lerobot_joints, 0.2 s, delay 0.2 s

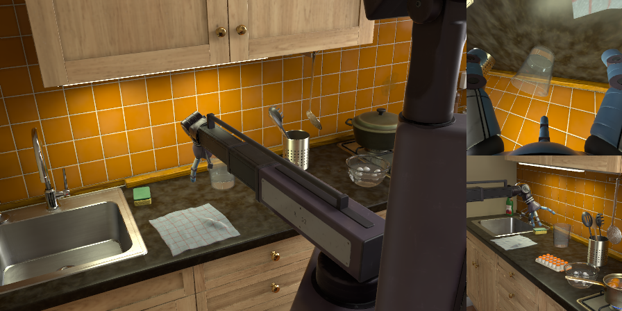R joints 39 143 180 -26 -67 -39, 656 -618 163, 5 -56 -83, 100 9 0, 142, tips 0 -96 138, 83 48 138, -83 48 138. Torso joints 796. Camera -28 785 900, 35 -84 -42, -93 -37 -4
{"j1.pos": 39.1, "j2.pos": 143.4, "j3.pos": 180.2, "j4.pos": -25.7, "j5.pos": -66.8, "j6.pos": -38.9, "grip.pos": 100, "thumb_x.pos": 0.0, "thumb_y.pos": -95.8, "thumb_z.pos": 138.1, "index_x.pos": 83.2, "index_y.pos": 48.2, "index_z.pos": 137.7, "middle_x.pos": -83.1, "middle_y.pos": 48.1, "middle_z.pos": 137.7, "t1.pos": 796.3}

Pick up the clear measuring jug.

{"j1.pos": 43.3, "j2.pos": 188.8, "j3.pos": 224.6, "j4.pos": -23.4, "j5.pos": -70.3, "j6.pos": -38.2, "grip.pos": 100, "thumb_x.pos": 0.0, "thumb_y.pos": -90.6, "thumb_z.pos": 142.0, "index_x.pos": 78.5, "index_y.pos": 45.6, "index_z.pos": 141.6, "middle_x.pos": -78.4, "middle_y.pos": 45.6, "middle_z.pos": 141.6, "t1.pos": 796.6}
